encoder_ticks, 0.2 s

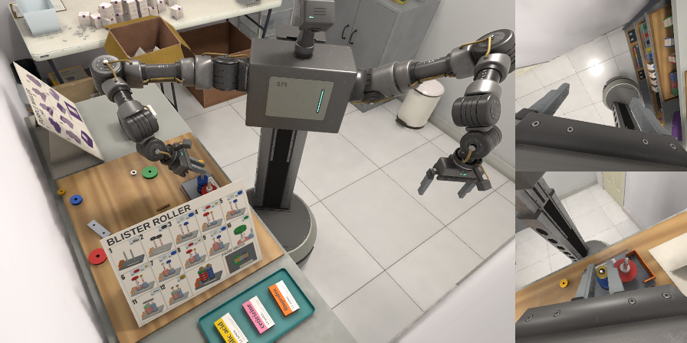R joints 110 79 -119 126 -57 40 -148, 312 -317 147, -27 69 -67, 93 36 0, 20. L joints -29 140 32 103 -69 38 137, 478 415 315, 0 0 -100, 0 -100 0, 110. Torso joints 736. Base. Camera 1142 -161 1090, -66 3 -75, -4 100 8
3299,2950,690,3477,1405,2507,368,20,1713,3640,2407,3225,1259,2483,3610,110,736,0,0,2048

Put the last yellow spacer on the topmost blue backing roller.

3271,2943,679,3467,1423,2487,350,0,1713,3640,2408,3225,1259,2483,3610,110,736,0,0,2048
